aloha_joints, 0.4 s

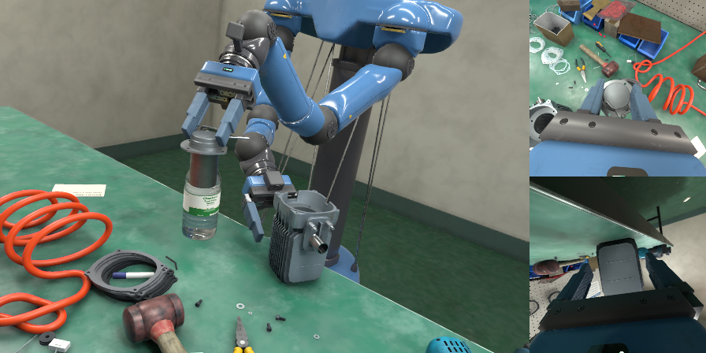R joints -37 49 50 37 -43 -42, 663 334 52, 39 81 -44, -90 44 0, 94. L joints -1 60 74 -17 -89 -164, 820 266 247, 69 28 -67, 37 -93 0, 47. Torso joints 447. Camera 1227 715 420, -73 -58 -36, -65 75 13
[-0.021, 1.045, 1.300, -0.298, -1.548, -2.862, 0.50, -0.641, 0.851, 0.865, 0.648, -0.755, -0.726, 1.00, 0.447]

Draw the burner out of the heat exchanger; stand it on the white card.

[-0.136, 1.135, 1.069, -0.289, -1.408, -2.825, 0.40, -0.581, 0.611, 1.249, 0.708, -0.827, -0.726, 1.00, 0.447]
